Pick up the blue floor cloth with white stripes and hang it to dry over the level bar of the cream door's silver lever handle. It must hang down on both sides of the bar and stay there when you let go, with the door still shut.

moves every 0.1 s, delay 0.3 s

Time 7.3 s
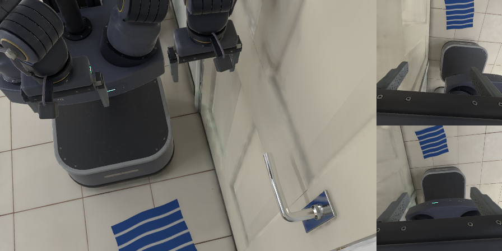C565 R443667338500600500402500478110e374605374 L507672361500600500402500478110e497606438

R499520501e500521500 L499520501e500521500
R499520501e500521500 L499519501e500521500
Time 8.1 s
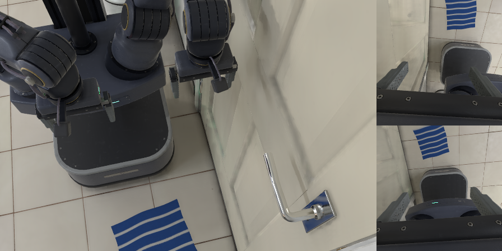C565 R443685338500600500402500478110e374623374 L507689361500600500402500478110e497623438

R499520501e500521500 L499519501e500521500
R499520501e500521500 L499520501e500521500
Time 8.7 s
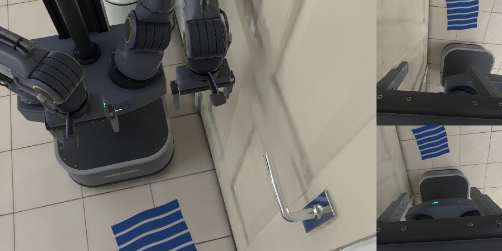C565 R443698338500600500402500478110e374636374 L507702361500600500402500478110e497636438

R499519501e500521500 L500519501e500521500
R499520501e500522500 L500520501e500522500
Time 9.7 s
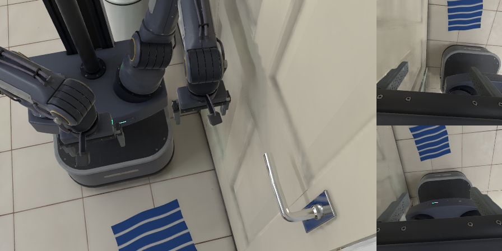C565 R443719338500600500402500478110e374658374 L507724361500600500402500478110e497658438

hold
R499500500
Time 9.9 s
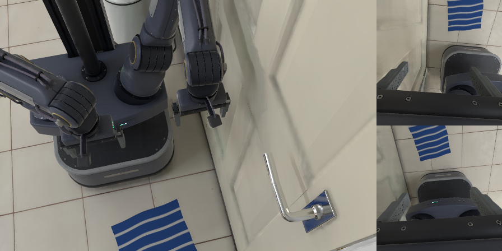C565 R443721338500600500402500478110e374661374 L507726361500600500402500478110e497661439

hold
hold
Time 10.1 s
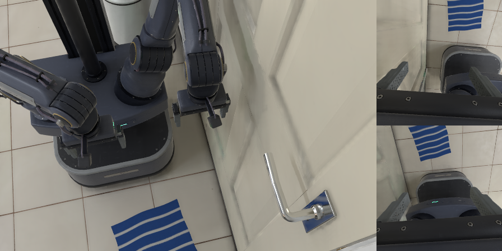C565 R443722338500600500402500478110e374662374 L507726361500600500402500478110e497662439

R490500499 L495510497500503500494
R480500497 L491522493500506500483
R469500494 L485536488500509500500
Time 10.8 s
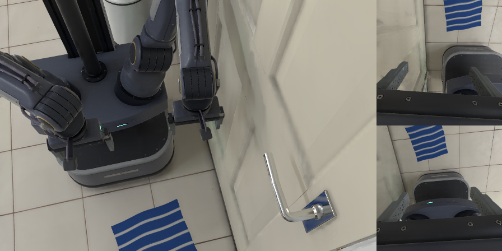C565 R434722336500600500402500478110e369661376 L503737357500600501401500488107e498662435

R460500493 L481552483500514500487
R467500494 L482553485499514500500
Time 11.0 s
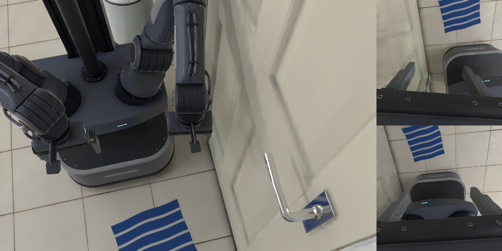C565 R426722334500600500402500478110e363661378 L499748354500600500400500498078e499662429

R477499496 L483553487499514500488
R488499498 L485554488499514500500
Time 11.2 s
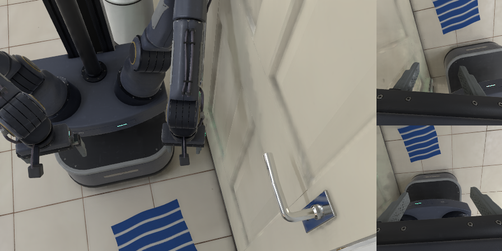C565 R417722332500600500402500478110e358661381 L495759350500600501400500508063e501662421

L486556489499514500496
L488556492499511500500
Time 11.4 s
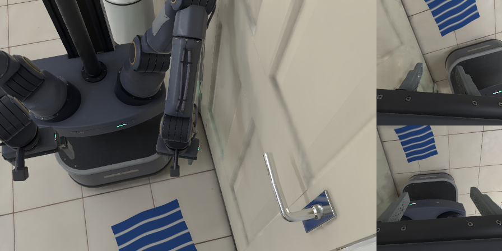C565 R411722331500600500402500478110e355661384 L491770347500600501402500518051e502664411

R500500501 L490555494499507500500
L492557496
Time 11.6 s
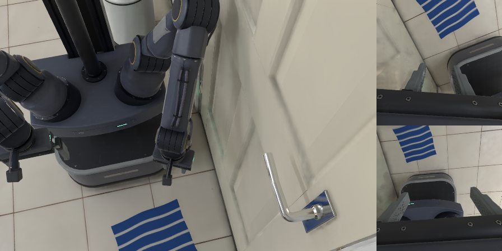C565 R409722330500600500402500478110e353661385 L488782344500600500404500528042e503667400

L494558497
L496558500
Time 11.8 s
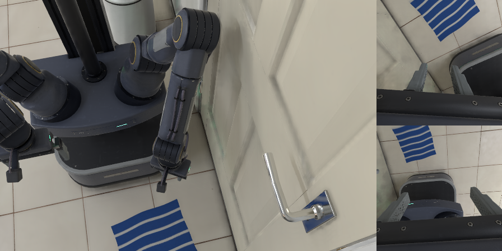C565 R409722330500600500402500478110e353661385 L486794343500600500406500535042e503671390

L497558502
L499557504
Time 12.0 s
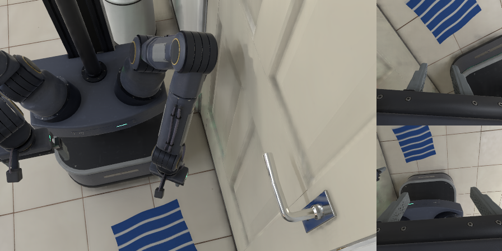C565 R409722330500600500402500478110e353661385 L484806342500600500407500537042e502677379

L500558505
L501557505
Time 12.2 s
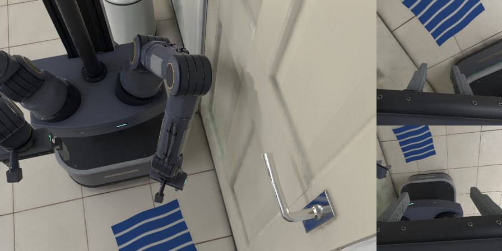C565 R409722330500600500402500478110e353661385 L483818342500600500407500536042e499685369

L500556505
L500557505
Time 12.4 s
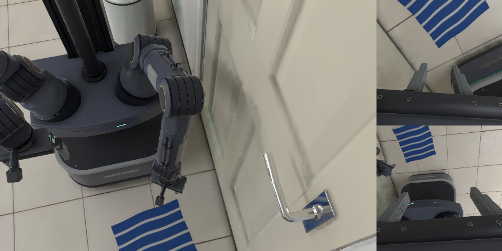C565 R409722330500600500402500478110e353661385 L483830343500600500407500536042e495693360

L500558505
L501557505
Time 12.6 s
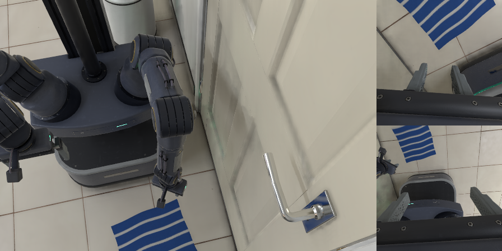C565 R409722330500600500402500478110e353661385 L483842344500600500407500536042e490703352

L501557506
L501556506
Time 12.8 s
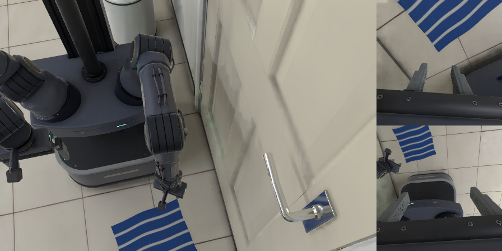C565 R409722330500600500402500478110e353661385 L483855345500600500407500536042e484714346

L500554505
L500544504
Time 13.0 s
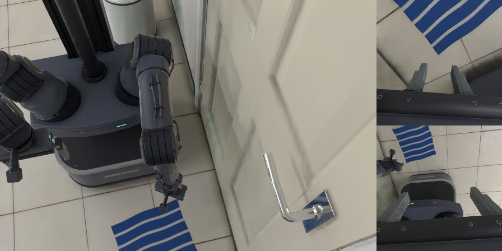C565 R409722330500600500402500478110e353661385 L483867346500600500407500536042e481727342

L500530503
L500515501
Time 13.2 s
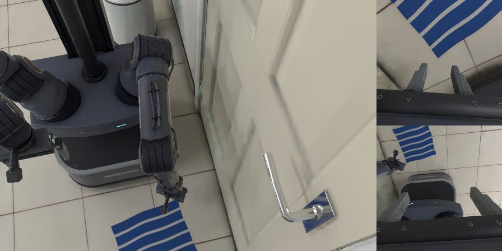C565 R409722330500600500402500478110e353661385 L483875347500600500407500536042e479739341

hold
hold
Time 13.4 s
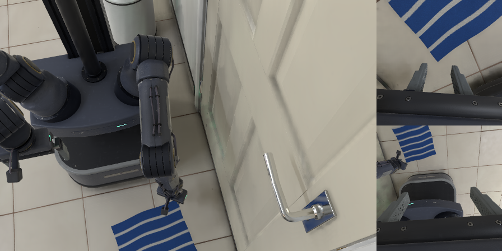C565 R409722330500600500402500478110e353661385 L483887348500600500407500536042e478749341

hold
hold
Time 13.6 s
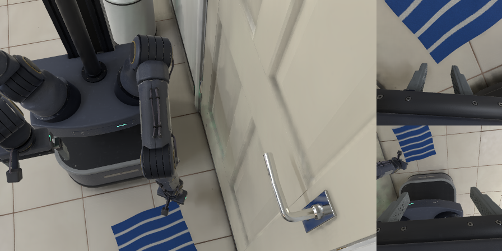C565 R409722330500600500402500478110e353661385 L483890348500600500407500536042e478753341

R500499501
hold
L501499500
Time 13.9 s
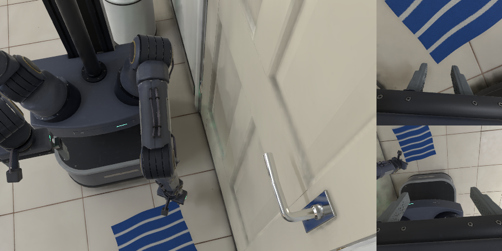C565 R409722330500600500402500478110e353661385 L483890348500600500407500536042e478753341

R500499501
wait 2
L499508499500501500500
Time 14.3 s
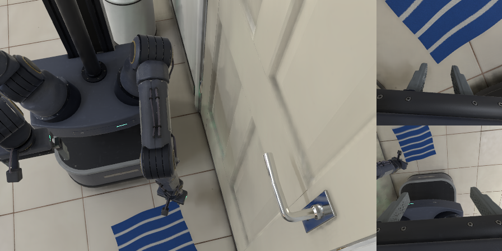C565 R409722330500600500402500478110e353661385 L484889348500600500407500536042e478753341

L498518498500502500500
L498529497500502500500
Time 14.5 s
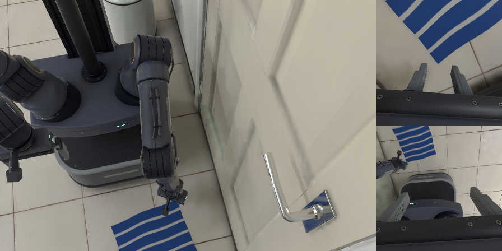C565 R409722330500600500402500478110e353661385 L484889348500600500407500536042e478753341

L497535496500502500500
L498535496500502500500
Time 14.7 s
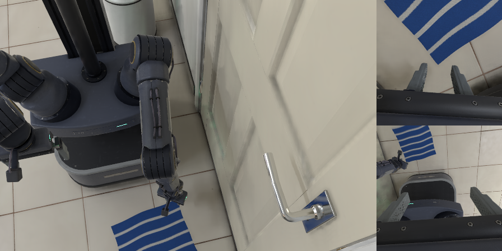C565 R409722330500600500402500478110e353661385 L483892348500600500407500537042e478754342

L498530496499502500500
L499521497
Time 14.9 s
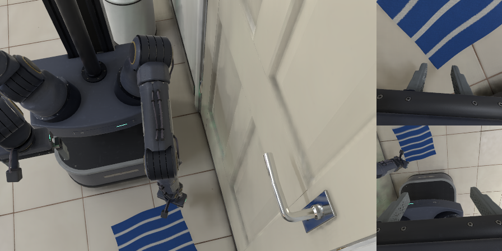C565 R409722330500600500402500478110e353661385 L483898347500600500408500539042e480759343

L499514499
L500512499
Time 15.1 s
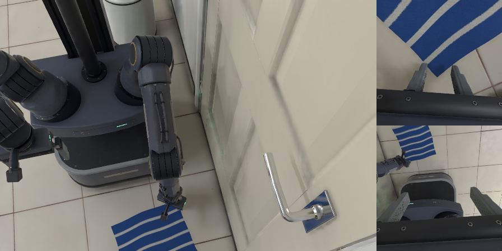C565 R409722330500600500402500478110e353661385 L483906346500600500408500540042e482767345

L500510500500500500489
L500507500
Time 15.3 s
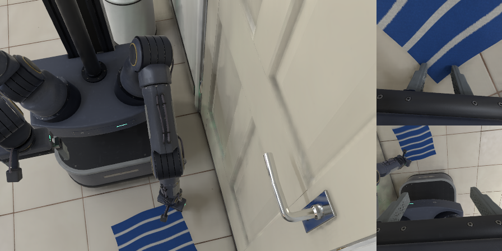C565 R409722330500600500402500478110e353661385 L482910346500600500409500541042e483772347

L500506500500500500490
L499507501500500500490
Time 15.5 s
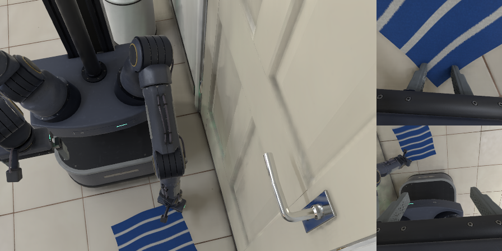C565 R409722330500600500402500478110e353661385 L482912346500600500409500541042e484775348

L499507502500500500490
L499507502500500500490
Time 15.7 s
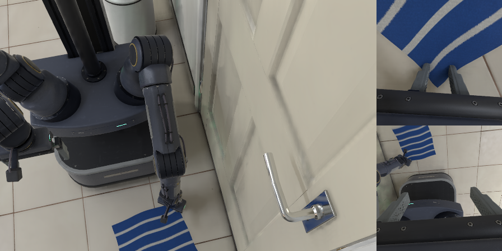C565 R409722330500600500402500478110e353660385 L482912345500600500409500541032e485775349

L499506502500500500490
L500506502500500500490
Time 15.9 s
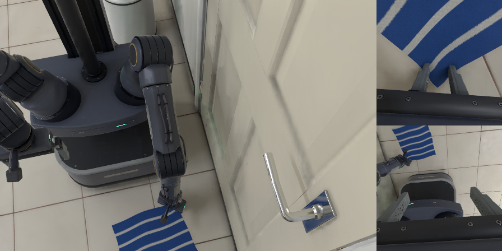C565 R409722330500600500402500478110e353661385 L482912345500600500409500541032e485775349

L500505502500500500490
L500505502500500500490
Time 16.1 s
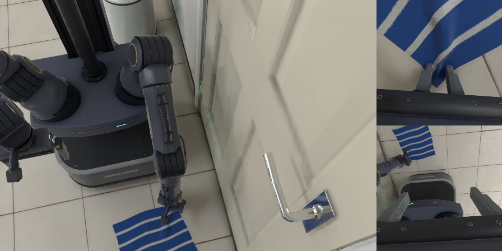C565 R409722330500600500402500478110e353661385 L482912345500600500409500541023e485775349

L499505502500500500493
L499505502500500500493
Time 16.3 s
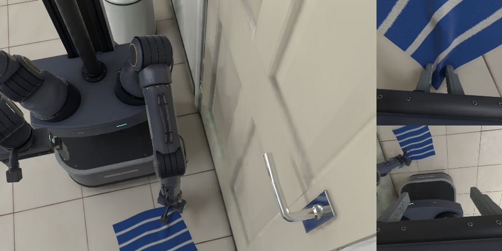C565 R409722330500600500402500478110e354661385 L482912345500600500409500541018e485775349

L499505502500500500493
hold
hold
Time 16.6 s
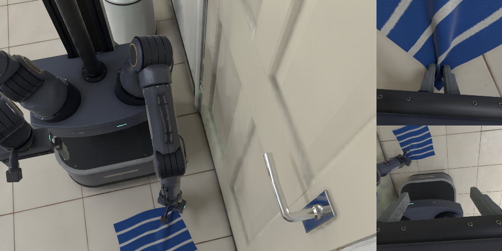C565 R409722330500600500402500478110e353661385 L482912345500600500409500541014e485775349

hold
hold
